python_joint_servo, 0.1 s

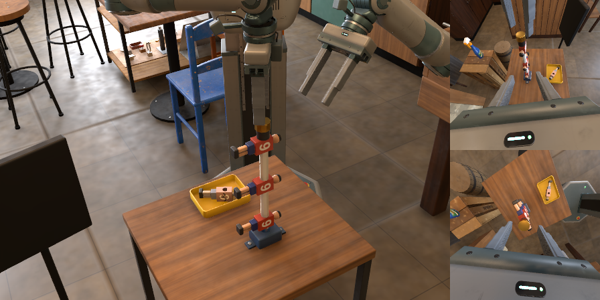R joints 101 13 -89 76 -81 95 163, 674 -18 399, 1 0 -100, -98 18 -1, 70. L joints 49 40 -33 132 -114 86 17, 571 118 367, 45 -56 -70, -78 -63 0, 60. Torso joints 766. Base. Camera 1607 -67 978, -81 -3 -59, 1 100 -6
right.servo_j([1.764, 0.225, -1.562, 1.322, -1.411, 1.662, 2.852])
right.gripper.move(0.070)
left.servo_j([0.856, 0.704, -0.575, 2.306, -1.983, 1.502, 0.301])
left.gripper.move(0.060)
torso.move(0.766)
base.move(0.000, 0.000, 0.000)

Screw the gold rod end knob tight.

right.servo_j([1.800, 0.293, -1.531, 1.465, -1.373, 1.694, 2.831])
left.servo_j([0.857, 0.703, -0.576, 2.307, -1.983, 1.503, 0.302])
